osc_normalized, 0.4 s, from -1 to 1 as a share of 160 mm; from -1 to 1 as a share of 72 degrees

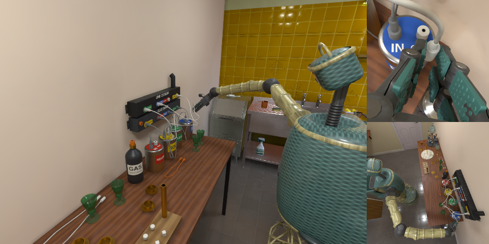R 931 -697 277, 67 22 -71, 32 -95 1, 15. Base. Camera 256 916 804, 42 -84 -35, -89 -45 1

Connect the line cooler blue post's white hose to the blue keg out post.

[0.086, 0.013, -0.118, 0.014, -0.002, -0.013, 0.99, 0.000, 0.000, 0.000]
